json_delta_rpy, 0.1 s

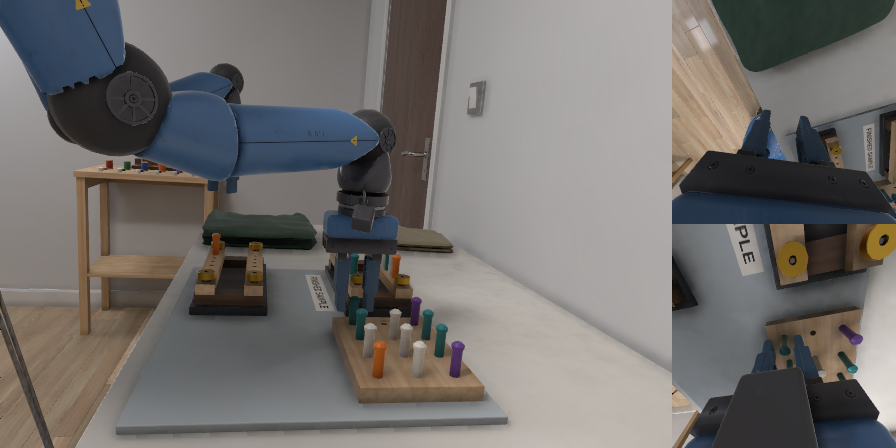R 543 -70 842, 0 0 -100, 96 -28 0, 29. L 464 431 938, 0 0 -100, 68 -73 0, 38. Base. Camera 232 -641 1067, 43 89 -18, 90 -42 7

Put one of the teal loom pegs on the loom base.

{"right": {"grip": 0.03}}
